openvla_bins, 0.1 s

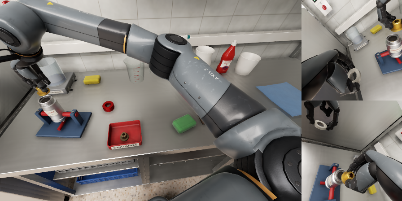R -385 -47 434, 1 70 71, -88 -33 35, 15, tips 17 28 123, 25 62 125, 6 58 124, -13 54 121. L -571 37 353, 1 71 71, 27 68 -68, 37, tips 17 -18 123, 26 -72 124, 6 -71 124, -14 -43 56. Base. Head -24 46. Camera 512, 0 -70 -72

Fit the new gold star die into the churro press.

126 132 133 128 128 128 2 128 128 128 128 128 128 128 128 128 128 128 128 128 128 128 128 128 128 59 128 128 128 128 128 128 128 128 128 128 128 128 128 128 128 128 128
